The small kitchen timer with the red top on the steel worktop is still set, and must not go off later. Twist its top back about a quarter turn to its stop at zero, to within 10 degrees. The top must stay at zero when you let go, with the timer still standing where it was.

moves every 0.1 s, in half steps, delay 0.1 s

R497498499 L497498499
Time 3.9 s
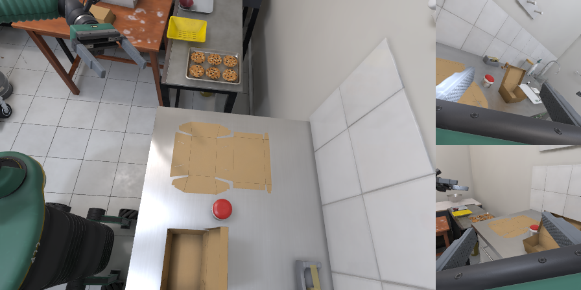C564 R434625216559507580579477443110e340661122 L457624356570507429436461434110e363598346

R497494499 L497492499
R499482498e500484500 L499480498e500484500
R499466498e500468500 L499464498e500466500
R499452498e502454499 L497452499e500456500
R497446499e502450499 L497446499e501456497
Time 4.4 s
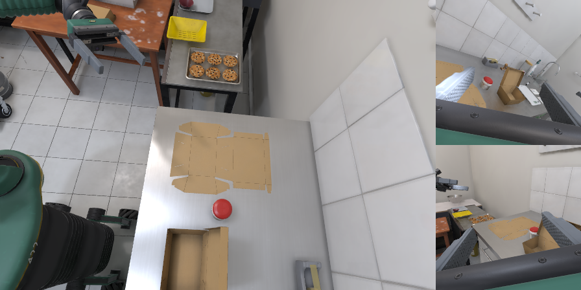C564 R434619216559507580579477443110e340655122 L457617356570507429436461434110e363592345

R498450501e502452499 L497450499e502458499
R498454501e500456500 L499454498e500458500
R499454498e500458500 L500454500e500458500
R499454498e500458500 L500454500e500458500
R497458499e500460500 L497458499e500458500
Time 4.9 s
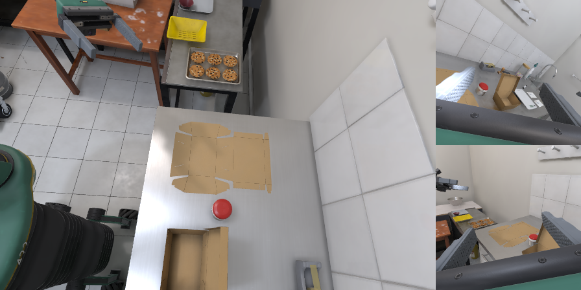C564 R434605216559507580579477443110e341643122 L457604356570507429436461434110e364581345

R497458499e500462500 L497458499e500458500
R499464498e498466501 L497462499e499460503
R499476498e498476501 L499476498e500468504
L499490498
hold
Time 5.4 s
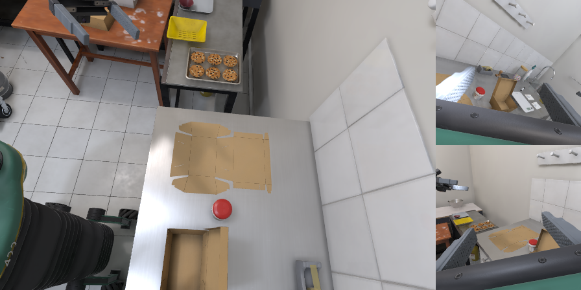C564 R434599216559507580579477443110e340636123 L457598356570507429436461434110e363572346

hold
hold
hold
B500501498
B500505491
R498496501 B499511481
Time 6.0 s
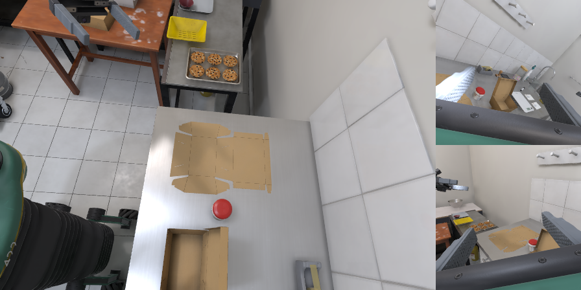C564 R434599216560507580579477443110e339636123 L458598356569507428436461434110e365572346

B499518470
B499524460
B498529452
B498533444
B499537436
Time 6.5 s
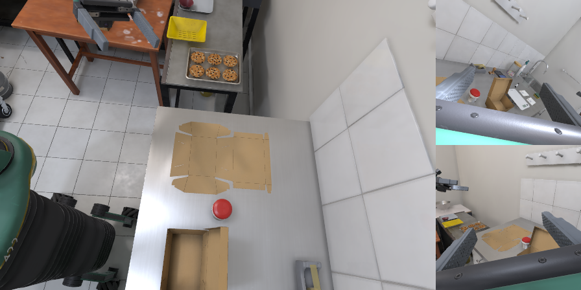C564 R428599216571507570570477432110e319635140 L473598350558507419427461444110e381573356

B499541430
B499543426
B499545423
B499545422
B499545423
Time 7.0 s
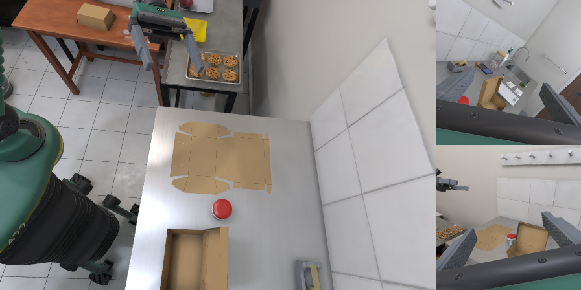C564 R418599218588507548548477415110e292636176 L498598335533507406414461467110e412573365

B499544425
B499542428
B499539433
B499536440
B499531447
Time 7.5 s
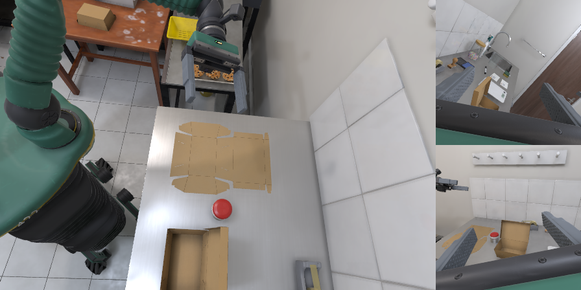C564 R410599223597507522523477406110e277636215 L519598313506507400408461492110e443572366

B499526455
B499520465
B499514475
B499508486
hold
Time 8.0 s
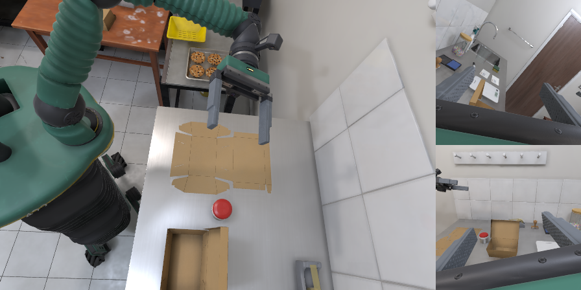C564 R406599226599507508510477403110e273636234 L527598300492507401408461505110e456572363

hold
hold
hold
hold
L507514505509504496476
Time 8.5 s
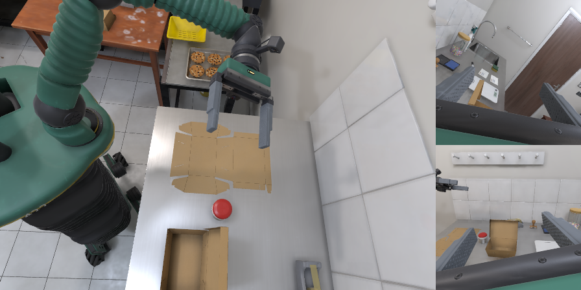C564 R405599225599507508510477403110e273636234 L526598299492507401408461504110e456572363

L512530507519508493500
L518546509528510489500
L519556511531514485500
L519562511531516485500
L519562511530516483500
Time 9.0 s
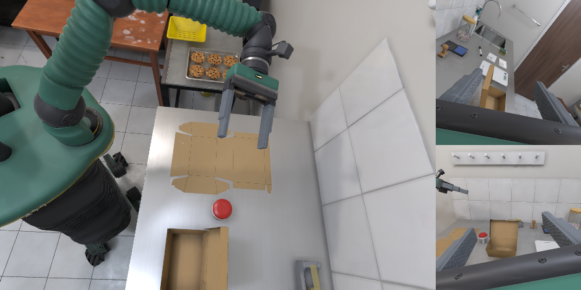C564 R406599225599507508510477403110e273636234 L530609302485528405405469507086e465578362

L517562512527516482500
L515560513523516484500
L514560511522518485500
L514560511519518484500
L513560509515518486500
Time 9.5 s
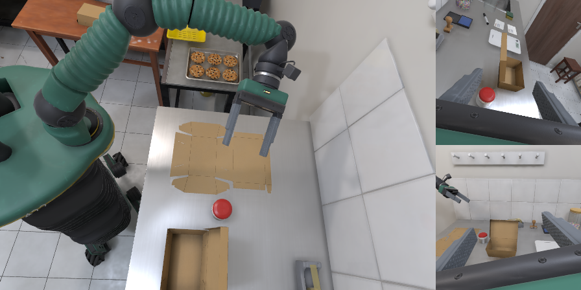C564 R406599225599507508510477403110e273636234 L535626305476550417403481517086e475585358

L512558510513518485500
L512558510511520486500
L511558508509520487500
L512560505505520488500
L511558504503520487500
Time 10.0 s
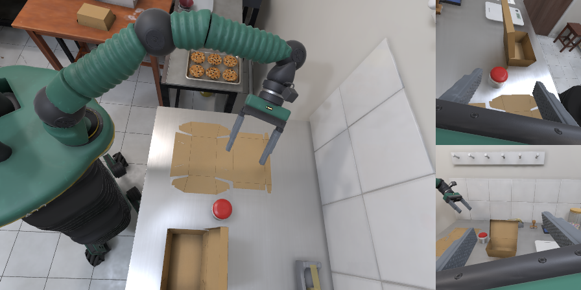C564 R406599225599507508510477403110e273636234 L539643307469561427406491533086e483595355

L509558505501518488500
L508556503501518488500
L504546500500516491500
L501532497499512494500
L499516498
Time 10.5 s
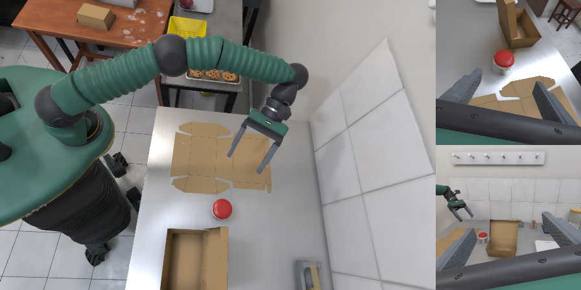C564 R406599225599507508510477403110e273636234 L542658307463564433412499548086e490605352

hold
hold
L498494501500500500500
hold
hold
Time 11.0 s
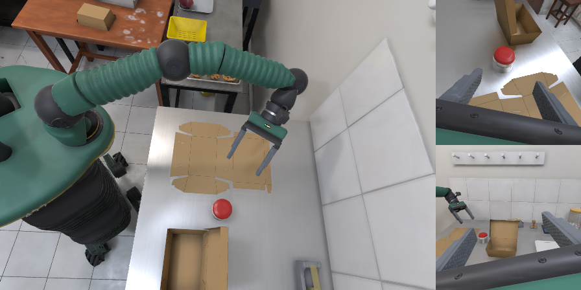C564 R406599225599507508510477403110e273636234 L542659307462564433413500549086e490606352

hold
hold
L494494501
hold
L496494500
hold
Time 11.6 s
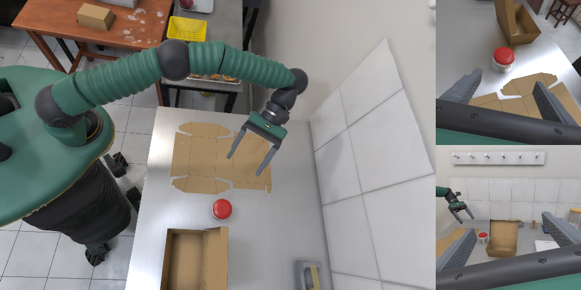C564 R406599225599507508510477403110e273636234 L541659307462564433413500549086e490605352

hold
L489506468
L482516435
L478522424e495480489
L478526428
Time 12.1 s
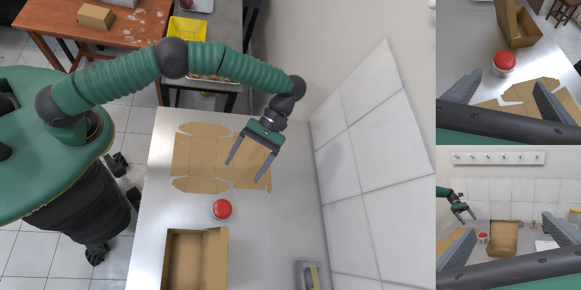C564 R406599225599507508510477403110e273636234 L539662298462564433413500549086e489602350

L472538434
L467550438499500498500
L465552442
L467548447
L472538456
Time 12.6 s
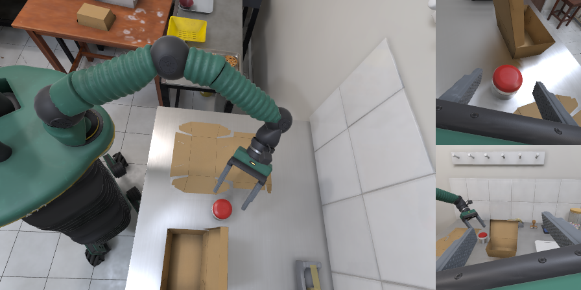C564 R406599225599507508510477403110e273636234 L532674281462564433413500550086e489600347

L480528468
L486518480
L490510489
hold
hold
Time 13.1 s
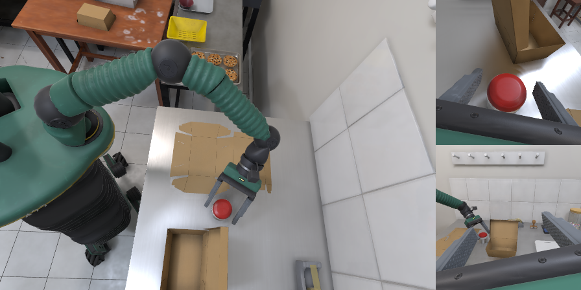C564 R406599225599507508510477403110e273636234 L528681275462564433413500549086e489600346

hold
hold
L498496501500500500460
L498496501500500500460
L498498501500500500460
L498498501500500500460
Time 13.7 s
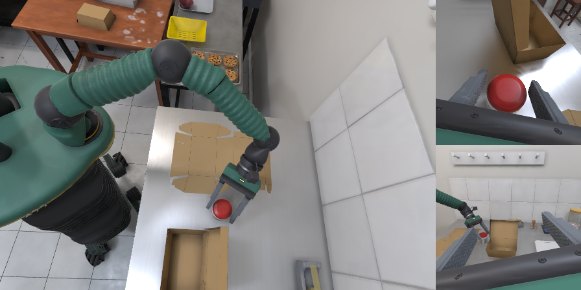C564 R406599225599507508510477403110e273636234 L528681275462564433413500549061e489600346

L498500501500500500490
L498506501502500499490
L498514501500498500490
L502516499500486500500
L504516498502472499500
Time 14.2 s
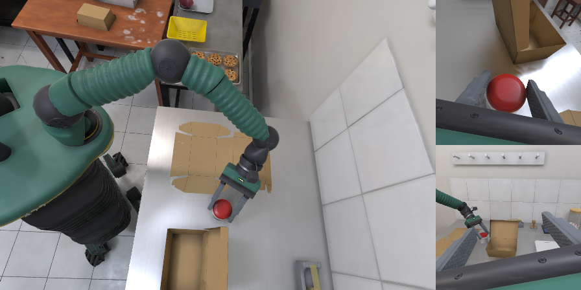C564 R405599225599507508510477403110e273636234 L528681274467564430410501543060e489600346

L505516497502464499500
L508516498502464499500
L508516498503464501500e474474528
L508516498503464501500
L509516500502464499500
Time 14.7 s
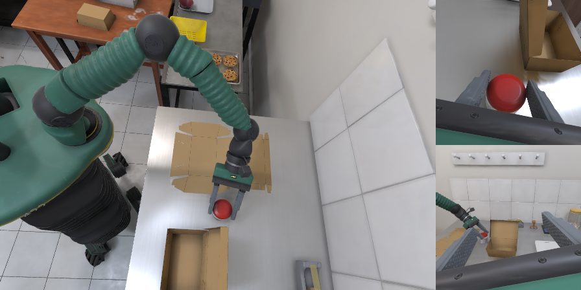C564 R405599226599507508510477403110e273636234 L529681274490563423401501514060e481591354

L509516500503464501500
L509516500503462501500
L509516500504462500500
L510516502503464501500
L510516502503464501500
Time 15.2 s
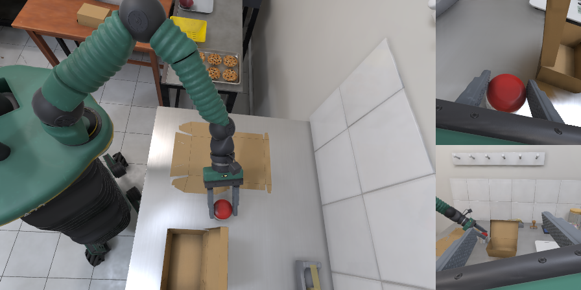C564 R405599225599507508510477403110e273636234 L531681274516563424402501480060e474586360

L510516502503464501500
L511518504503464501500
L511518504504464503500
L509518505504466503500
L509518505503466501500
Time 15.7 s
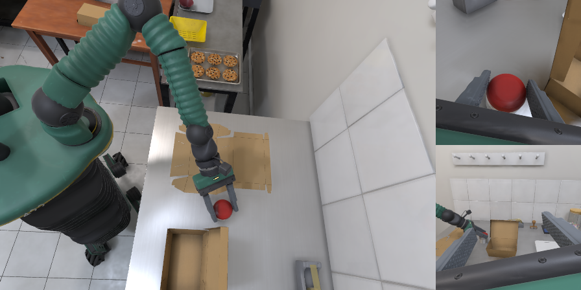C564 R404599225599507508510477403110e273636234 L532681274540564434414501449060e472594374

L510518506501466502500
L510518506501464502500
L512518505501462502500
L512518507501462502500
L511518508501464502500
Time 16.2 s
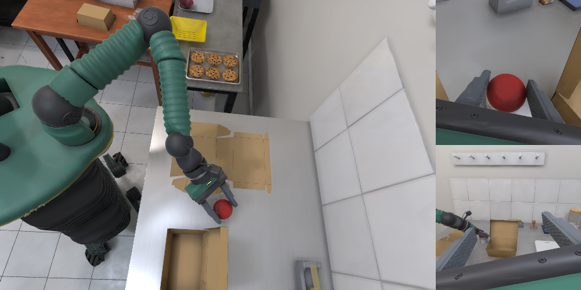C564 R405599225599507508510477403110e273636234 L534681276559564450435501424060e476612381

L511518508501462502500
L511516508501462502500
L511516508501468502500
L510514506501474502500
L507514505501484502500
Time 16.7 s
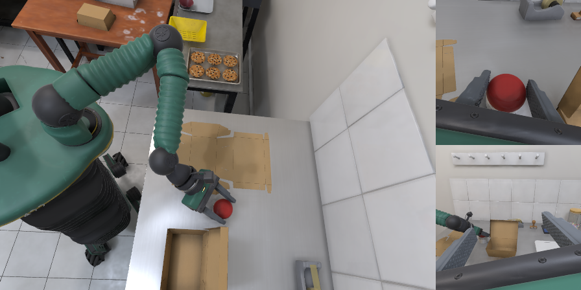C564 R405599225599507508509477403110e273636234 L535681277571563469459500409060e483616373

hold
hold
L506508504501498502519
L506502504501498502525
L505498502
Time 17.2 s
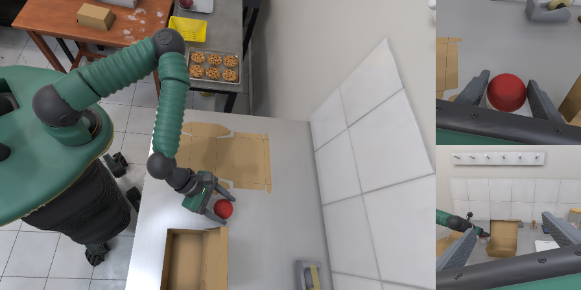C564 R405599225599507508510477403110e273636234 L535681277571564471462501408077e484616372

hold
hold
L495494503
L481480507500504500500
L464462513500508500500
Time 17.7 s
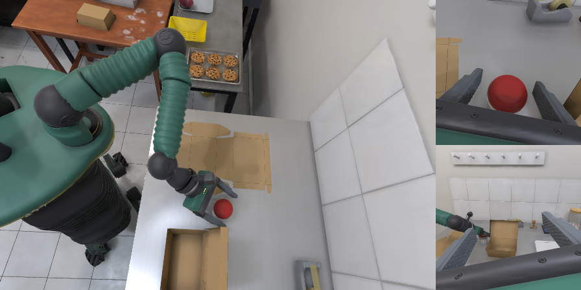C564 R406599225599507508510477403110e273636234 L534679278571564470461501408085e483615373

L451438518500510500500
L444420518500512500500
L449408514501514502500e435444545
L458406510501516502500
L465420506500514500500
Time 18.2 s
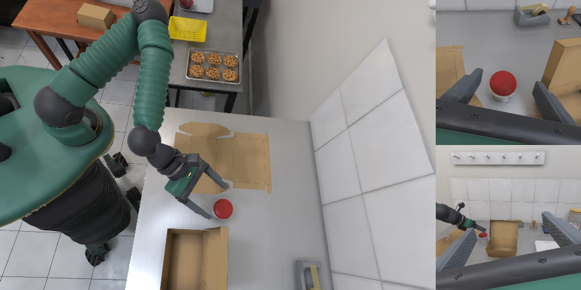C564 R405599225599507508510477403110e273636234 L522659282567564463451501413085e469602383

L471440505500510500500
L486466503
L496486502
hold
hold
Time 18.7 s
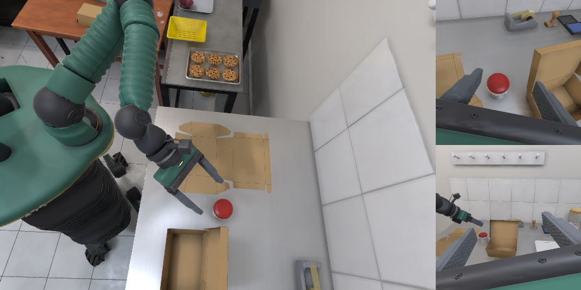C564 R405599225599507508510477403110e273636234 L518651282565564460447501415085e463598386

hold
R498498501
L501498502
L504500503
hold
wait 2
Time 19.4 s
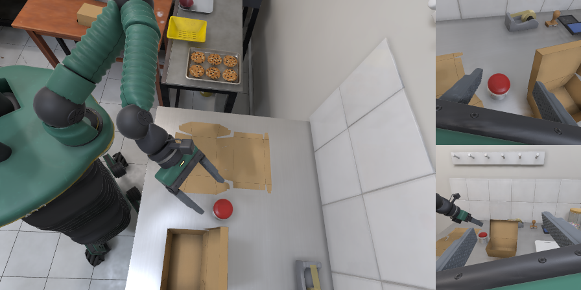C564 R405599225599507508510477403110e273636234 L518652282565564460447501415085e463599387

hold
hold
hold
hold
hold
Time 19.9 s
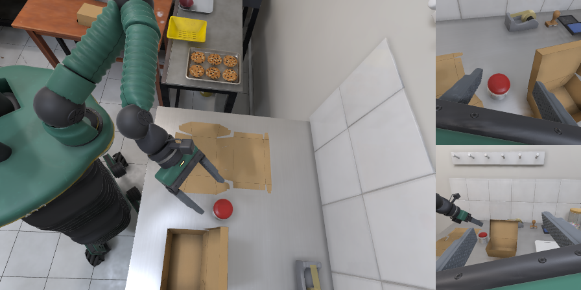C564 R405599225599507508510477403110e273636234 L518652282565564460447501415085e463599387

hold
hold
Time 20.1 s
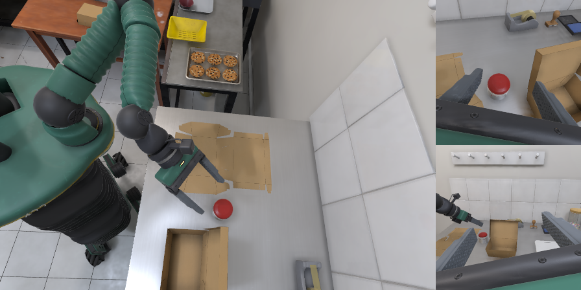C564 R405599225599507508510477403110e273636234 L518652282565564460447501415085e463599387

hold
hold
hold
hold
hold
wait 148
done
